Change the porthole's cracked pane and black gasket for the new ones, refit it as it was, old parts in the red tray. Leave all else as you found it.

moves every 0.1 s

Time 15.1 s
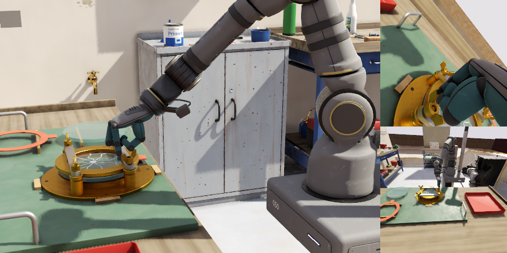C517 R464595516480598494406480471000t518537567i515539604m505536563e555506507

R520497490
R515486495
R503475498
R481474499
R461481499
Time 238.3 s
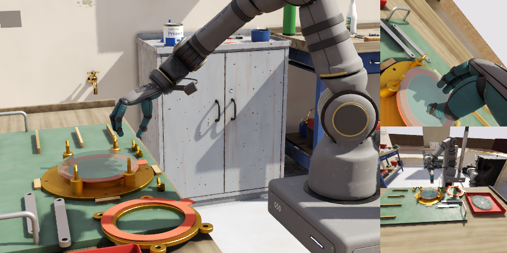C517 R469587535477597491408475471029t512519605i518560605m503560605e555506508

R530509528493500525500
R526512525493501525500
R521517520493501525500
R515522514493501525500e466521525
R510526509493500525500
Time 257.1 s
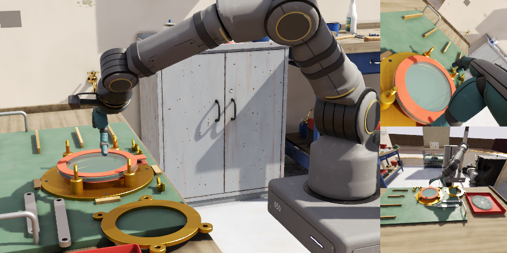C517 R454587518489599508475489596081t513469590i518610590m503610591e542518475

R506499493500484498500t500511508i500488509m500489509
R508500490500478498500t500510507i500488508m500489508
R509499489501476497500i500489507m500489507
R509500489501475497500t500504502i500496502m500495503
R509499489500474497500t500504502i500497502m500496502
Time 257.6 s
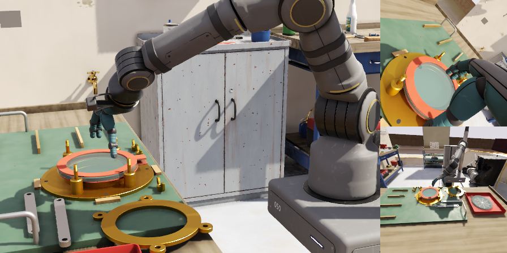C517 R456587514490599506450490586081t513482599i517594601m503595603e548513478

R509499489500474497500t500505503i500498502m500498501
R509499488500474497500t500504502i500494503m500495502
R509499488500474497500t500494497i500499501m500499501
R509499489500474497500t500501500i501500500
R509499489500475497500
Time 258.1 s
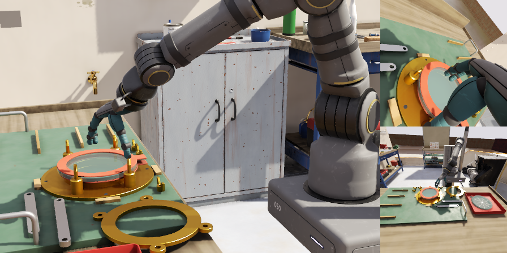C517 R459587510493600503422493563081t513483600i518592603m503592604e555507487

R509499489500475497500
R509499488500474497500
R509499488500474497500i499500500
R510499489500474497500
R509499489500474497500
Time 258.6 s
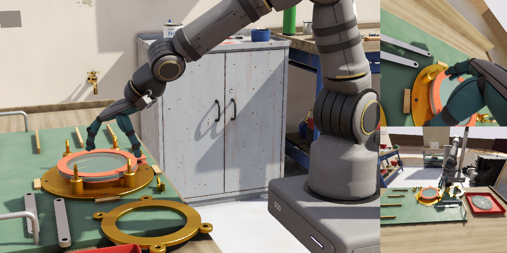C517 R462588506497600501405497532081t513487601i518592603m503592604e559505495

R509499489500474497500
R509499488500474497500
R509498488500474497500
R509499488501474497500
R509499488500474497500
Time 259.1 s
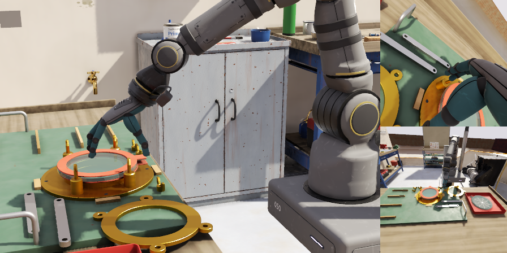C517 R466588501502600501400502497081t513487601i517592603m503592604e561504499

R509499488500474497500
R509499488500474497500
R509499487501473498500
R510499486501473498500
R511499486501474499500
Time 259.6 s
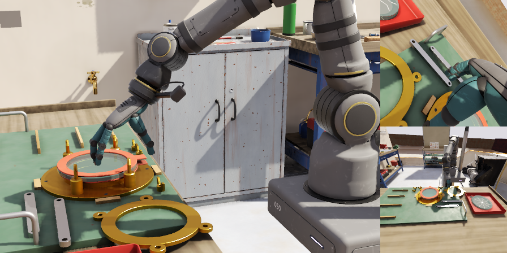C517 R469587497505600503408506462081t513487601i517592603m503592604e560504500

R511499486501474499500
R511500486502474499500
R511500486502474499500
R511500485502474499500
R511499485501474499500
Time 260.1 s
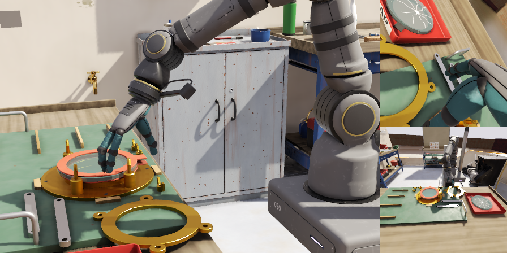C517 R472588492505600507424508435081t513487601i517592603m503592604e559505501

R511499485501474499500
R512500486501474499500
R512500486502474499500
R512500486502474499500
R511500486502474499500
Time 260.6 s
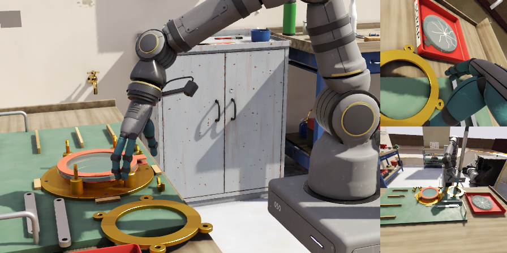C517 R477588486503599510456511411081t513487601i517592603m503592604e556505500

R511500486501474499500
R511501486501475499500
R510502487501475499500
R510504488502475499500
R509509488502477499500
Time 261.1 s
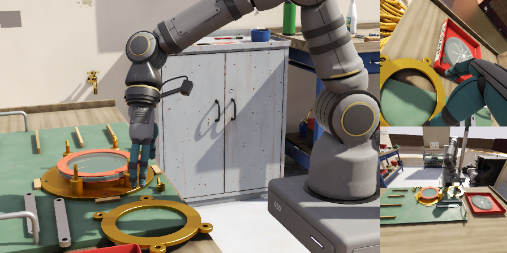C517 R480588481500599513489513401081t513487601i517592603m503592604e552507499

R510515489501480499500
R508523491501486499500
R506527493
R504522496
hold
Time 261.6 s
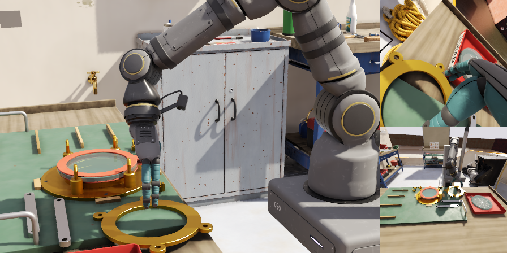C517 R483596478499599514508514401081t513487601i517592603m503592604e547509498

hold
hold
hold
hold
R501508500
R502517501
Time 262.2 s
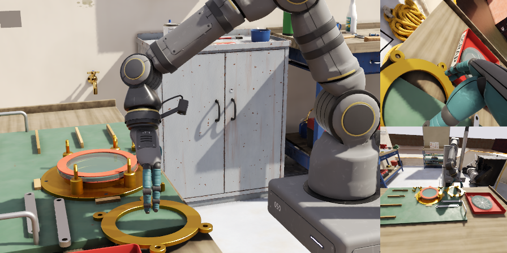C517 R483598478499599514508514401081t513487601i517592603m503592604e547509498

R502524501
R502526501499501500500
R502524501
R503522501
R502518500
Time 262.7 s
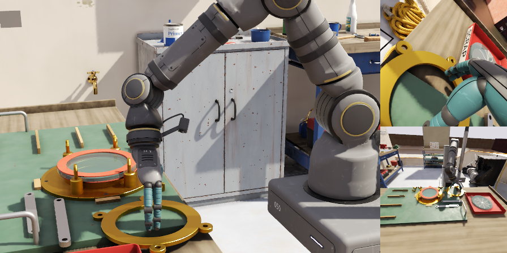C517 R483607478499599513507513401081t513487601i517592603m503592604e542511498

R502516500
R501514499
R501514499t500496498i500503498m500504498
R501511500t500491495i500509494m500509494
R501508501t502486492i500514490m500511492
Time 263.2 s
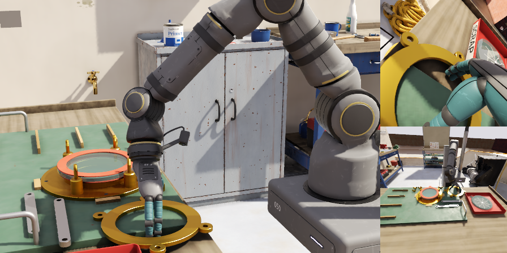C517 R483614478499599513507513401081t513483600i517595601m503594603e539513498

Rt498486490i500515489m500516488
Rt499486490m500518488
R501502500t500484487i500509493m500522486
R501501500501500500500t500480482i501509493m500525483
R501501501502499500500t499477480i501510493m500526482
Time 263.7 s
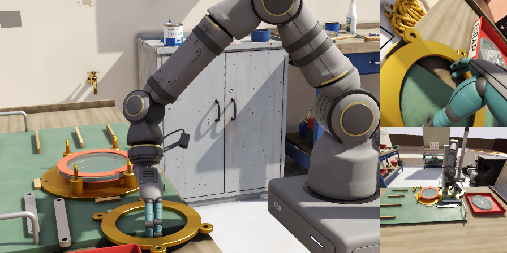C517 R483615479499599514507514401081t512485600i517604593m504597597e539514498

R501500501503499500500t501474477i501510493m500527480
R501499501503499501500t502470474i501509493m499528479
R501499502503500501500t502467471i501509493m499528478
R501499502503500501500t503464467i501508493m498529477
R501500503503500500500t503462464i501508493m498530476
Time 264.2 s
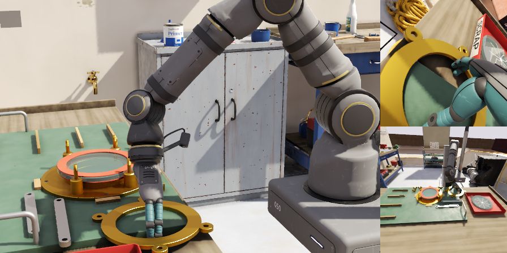C517 R483615480499598518507518402081t509490600i518609590m505602594e539513498

R500500502t506460461m497530475
R500499501t508459460m497530475
R500497500t510459460
R500494500t513459460m497530474
R500491499t515458460m496530473
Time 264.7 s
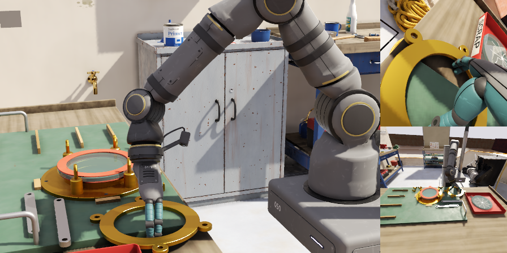C517 R483615481499598519507519402081t504491601i517610589m504606594e540513498

R501487499
R502485499t515458460
R502486499
R501489499t512458460i503506495
hold
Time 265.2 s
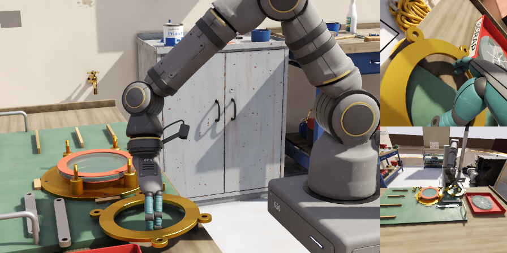C517 R483611481499598520507520402081t505491601i517611589m504607594e541512498

hold
Rt512458460
Ri503506496
Rt512457461i504506496m496528473
R502495499
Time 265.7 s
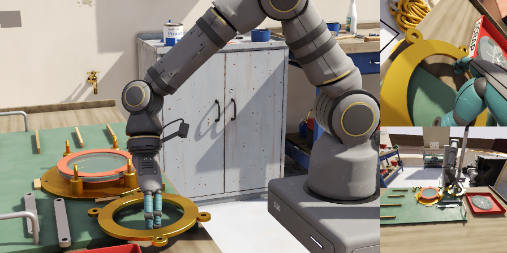C517 R483611481499598520507520402081t502492601i517611589m504608594e542512498

R502485499500500501500i504505496
R502472499500500502500m496527473
R501461499
R501456500500500502500t511458461i505504496
R500455502499500502500
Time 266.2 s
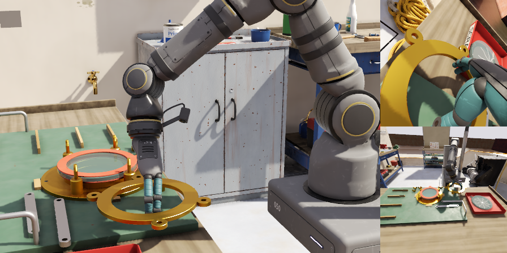C517 R483601481498598520507520402081t502491600i517611590m504608594e547509498

R498457507500501502500t512458461m496526473
R491466518500504502500
R483476531500508502500t512458461
R478487540500511501500
R475493545499513500500t512458461
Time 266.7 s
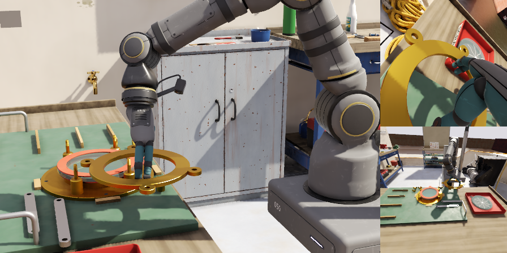C517 R478590489497598520500520402081t502491600i517610590m504606594e549508500

R474496547500513500500e479511506
R474497547500513501500t512458461
R474497547500513501500i505505495m495527473
R474497547500513501500t512458461
R474497548500513501500
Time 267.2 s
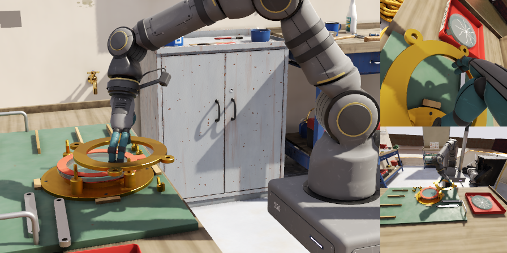C517 R468589508501598520482520404081t502491600i518609590m503606594e541513503

R474497548500513501500t512458461i505506495
R474497547500512501500i505507495m496528473
R474497547500512501500t512458461
R475498545500512501500
R477499542500511501500t512458461
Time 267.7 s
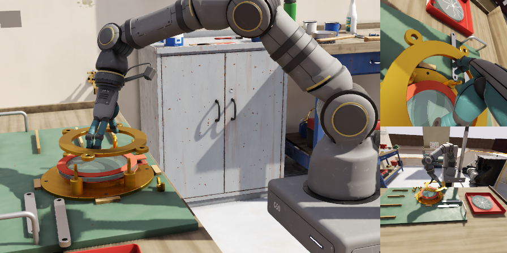C517 R457590527504598519466520408081t502491600i518609590m503606594e531521511

R482502533500509501500
R488506524500507501500t512458461
R494511513i505507495m496529473
R498513506t512458461
R500509501i505507494
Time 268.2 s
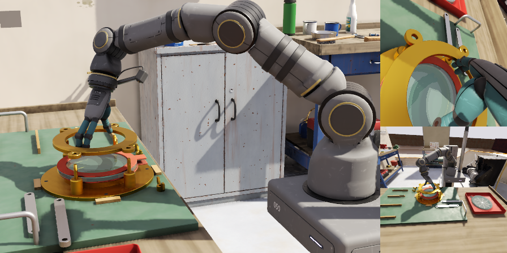C517 R451594537506598519458520412081t502491600i518610590m503607594e526529516

Rt512458461i505507494
hold
Rt512458461m496527473
hold
Rt512458461
hold
R503497498500500500500t512458461
R503498497
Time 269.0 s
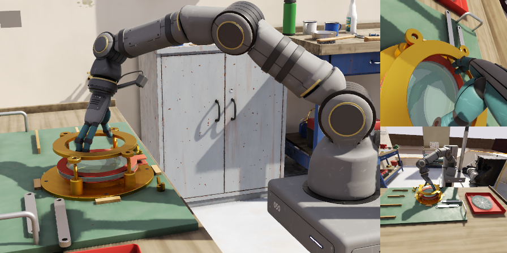C517 R451596537506598519458520412081t502491600i518610590m503607594e525529516

R503499497500500499500t512458461
R503500498m496526474
R503501499t512458461
R502501499
R502501499t512458461
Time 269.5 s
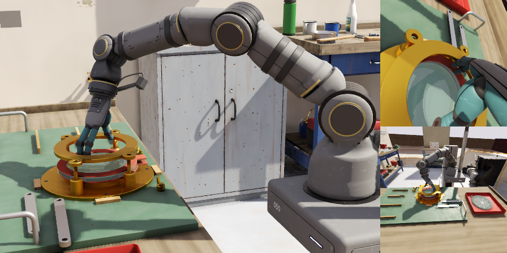C517 R452597537508598519458520412081t502491600i518610590m503607594e525529516

R502502499
R502502499t512458461i505507494
R502503499
Rt512458461
Rm497526474
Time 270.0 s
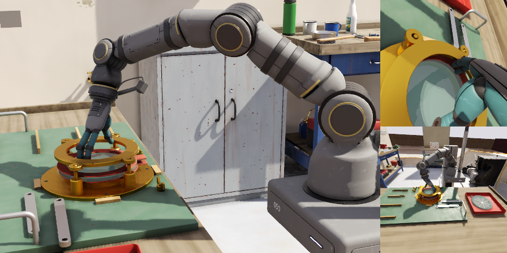C517 R452599537507598519458520412081t502491600i518610590m503607594e525530516

Rt512458461
hold
Rt512458461
Rm497527474
Rt512458461
R502498499498500501500i505507493
R502500499497500502500t512458461
R502502499496500502500
R502503499496500502500t512458461
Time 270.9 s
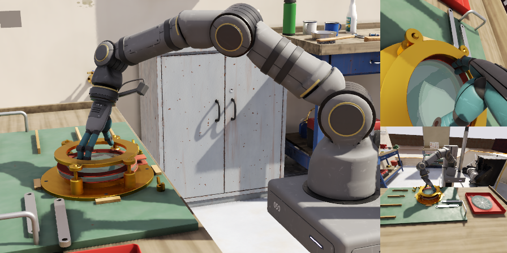C517 R452600537507598516457518411081t502491600i518609590m503606594e525530517

R502504499496500502500i505508494
R501504499496500502500t510467479i503502499m499513492
R501503499t511483495i501494506m500498504
R501502500497500501500t510491498i500489509m500492507
R499502500496501501500t509493498i499489508m500497503
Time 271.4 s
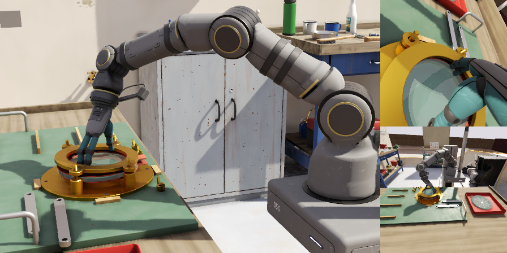C517 R451602536504599511458512410081t505488602i519604595m504603598e524531519

R498503500494501502500t508496498i499494504m500493504
R497504499495501502500t503501500i499499500m500497500
R498503498t501517504i499492503m499493502
R499502497497501501500t501534505i499481505m499488502
R500501496496500501500t501547503i500474506m500485503
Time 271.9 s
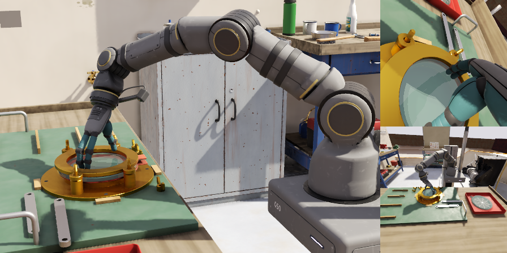C517 R450602536502600506456507410081t513488601i517590602m503594601e524533521

R500502495496500501500t502543501i500479503
R501501498t500476496i501511498m500506501
R501500498t499461496i501521495m500511499
R501498497t499463495i501525493
Rt499483494i500507497
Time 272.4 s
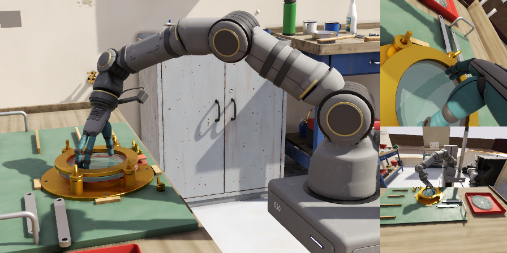C517 R449602535501600503456503410081t513493603i518594602m504593603e524534521

R502496498t500494498i500499501
R502494499i500496501
R501491499
R501488499i500499500
R501485499t500501500
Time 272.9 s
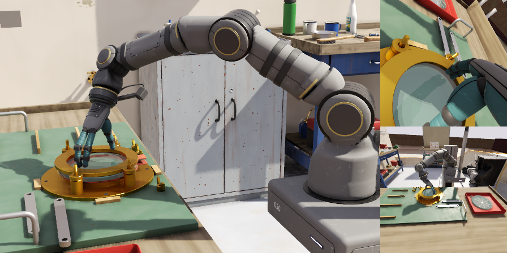C517 R449600535502600503456503410081t513483600i518595601m503595602e524533521

R502477499
R502469499
R502464499
R502464500
R502473500
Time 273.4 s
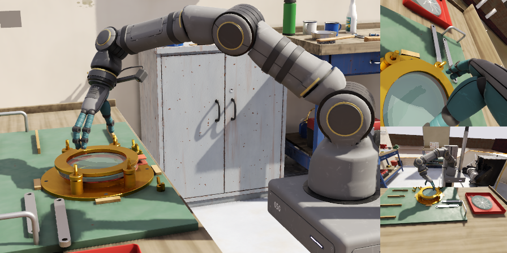C517 R449589535501600503456503410081t513484600i518595601m503595602e526530520

hold
hold
hold
R501499499
hold
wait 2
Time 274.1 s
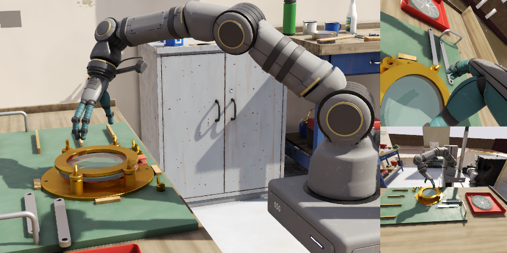C517 R449585535502600503456503410081t513484600i518595601m503595602e526530521

Ri500499501
Rt500502501i500497502m500498501
Rt500504503i500495503m500496503
Rt500505503i500495503m500495503
Ri500496502m500496502
Rt500503501
hold
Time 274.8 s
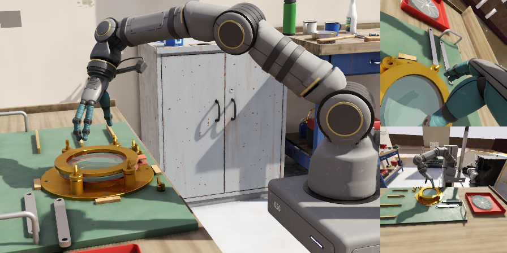C517 R449585535502600503456503410081t513489603i518589604m504590605e526530521

hold
R497500491500504501500t500507501i500497501m500496500
R493501482499509501500t500513501i500492501m500491500
R488502472499513501500t500516501i500489501m500487500e500492482
R485503467499516501500t500513500i500488500m500487500
R483503465500517501500t500512500i500489500m500488500
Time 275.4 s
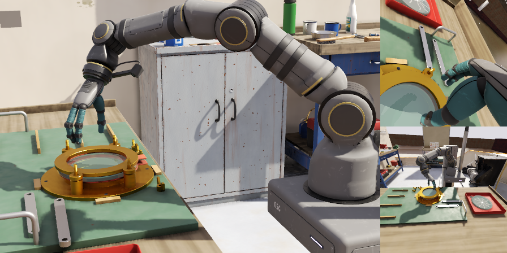C517 R446586528501600502446502416060t513505604i518578605m504578605e527527516

R482503464500518501500t500512500i500489500m500488500
R482503463499518501500t500506500i500488500m500488500
R482503463499518501500t500505500i500494500m500495500
R482504463499518501500t500503500i500495500m500495500
R482504463499518501500t500504500m500499500
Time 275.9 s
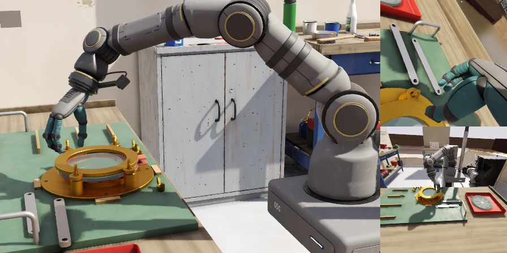C517 R438588514501600501427501432036t513515605i518564605m504564605e527524508

R482503463499518502500t501518496i500488498m500494499
R482503463499519502500t500503500i500496500m500499500
R482503463499519502500t499497500i500501500
R482504463499518501500
R483505464500518501500
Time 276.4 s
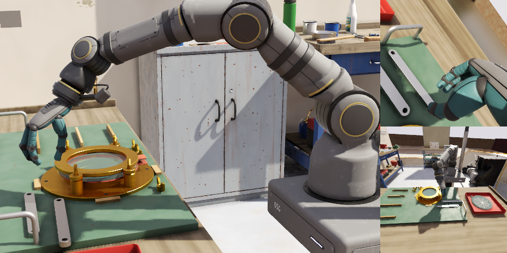C517 R430589499499600499412499452029t513519604i518560605m504562605e527524499

R484507466500517501500
R487512471500515501500
R490518477500511501500
R493521485500507501500
R497522491
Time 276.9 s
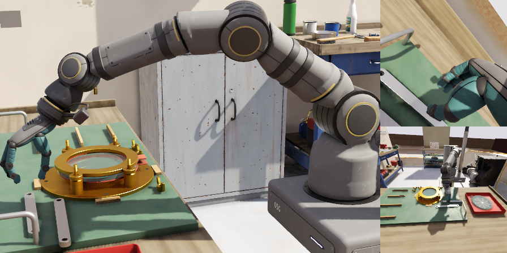C517 R424595489499600499405499470032t512517604i518561605m504562605e525528491

R499515496
R501509498
hold
hold
hold
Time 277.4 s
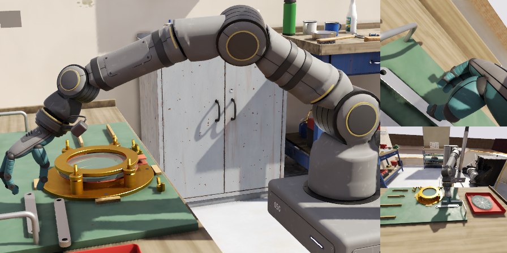C517 R423599488498600500404498471032t512517604i518561605m504562605e524529490

hold
R502507499500499500500
R502514499500498500500
R503520500
R503520500500498500500
R502518500
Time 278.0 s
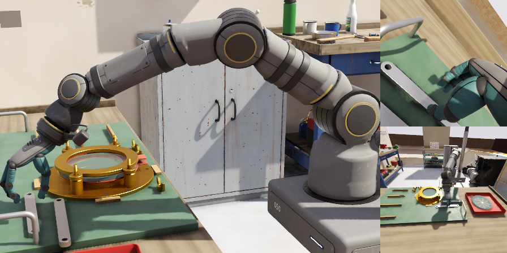C517 R424604488498600499405498469032t512517604i518561605m504562605e523531491

R502517500
R502516499
R502516500
R501511500
R501506500
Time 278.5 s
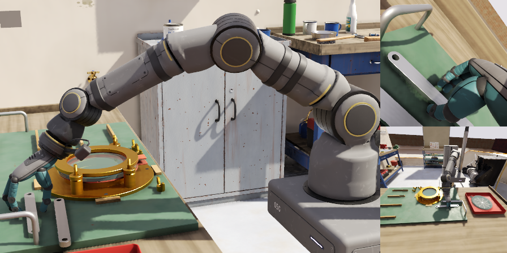C517 R424610488499600499405498469032t512517604i518561605m504562605e521533492

hold
Rt500502500i500497500m500498500
Rt500504500i500495500m500496500
Rm500495500
Rt500503500i500495500m500496500
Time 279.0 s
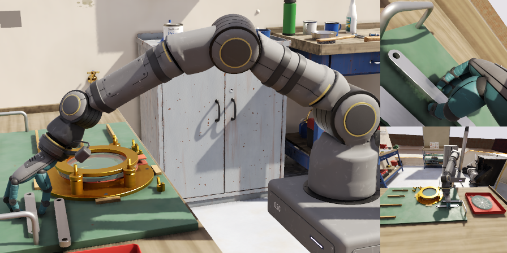C517 R424611488498600499405498469026t512520604i518558605m504559605e521533492

Rt500503500i500495500m500496500
Rt500503500i500495500m500495500
Rt500503500i500495500
Rt500503500i500500499m500495500
Ri500496499m500499500
Rt501512497i499491497m500497498
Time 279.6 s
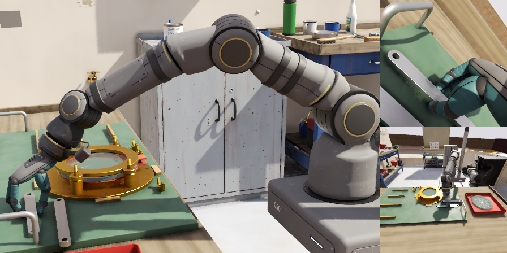C517 R424611488498600499405498469017t512523604i518553605m504553606e521533492

Rt502521493i499485495m500494497
Rt503522491i499484494m500492496
Rt503522492i499483494m500491497
hold
hold
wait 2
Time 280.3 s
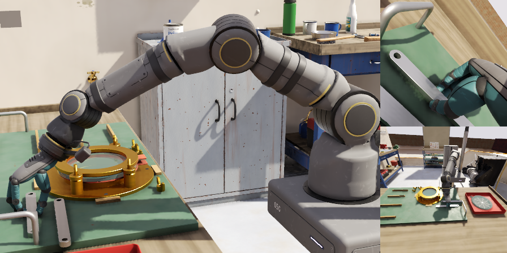C517 R424611488498600499405498468014t513525604i516551605m503552605e521533492

R501484499t502523491m501493497
R501468499
R501448499
R503439503e512484496
R507445517e512483503
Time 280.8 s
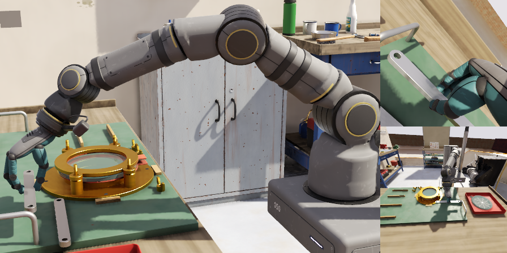C517 R424597488498600499405498468014t512525604i516552605m504552605e524529491

R511458535e510484512
R515475553e508486521
R517487563
R518495566500501500500
R519498566
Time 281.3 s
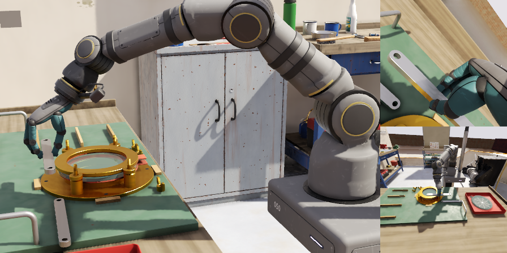C517 R429589510498600499405498469014t512525604i516552605m504552605e528523499

R518499564
R517499559
R514505546
R510510532
R506510518
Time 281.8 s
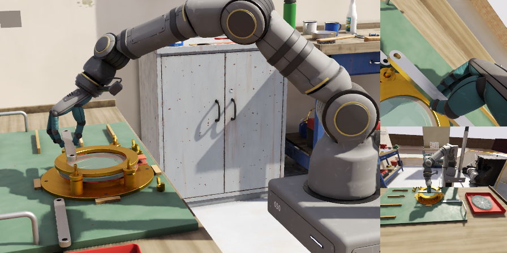C517 R435591530498600499405498469014t512525604i516552605m504552605e529523508

R504506508
hold
R502500500500501500500
hold
hold
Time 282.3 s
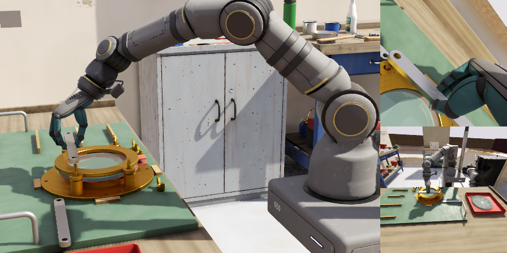C517 R435592531499600499405498470014t512525604i516552605m504552605e528523509

R501499499500499500500
R501500498500498501500t501523491
R501501498
R502503498500498501500
R502504499
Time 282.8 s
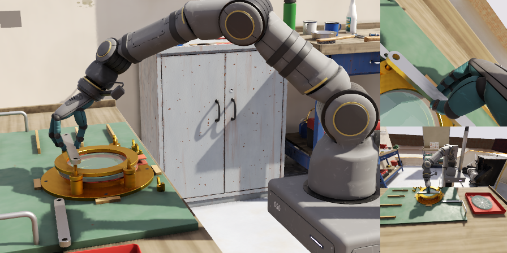C517 R435593531498600499405498468015t511525604i516552605m504552605e528524509

R502504499
R501505500
R501506499
hold
hold
